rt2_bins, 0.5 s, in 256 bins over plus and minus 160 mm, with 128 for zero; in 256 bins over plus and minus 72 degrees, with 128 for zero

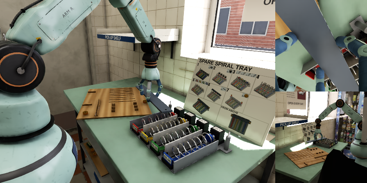R 526 127 119, 0 0 -100, 28 -96 0, 79, tips 0 -53 146, 31 19 148, -47 25 146. Base. Camera 16 -530 451, 51 78 -35, 83 -55 0

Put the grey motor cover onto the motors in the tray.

0 156 49 130 128 128 137 139 128 128 128 128 128 128 128 128 128 128 128 128
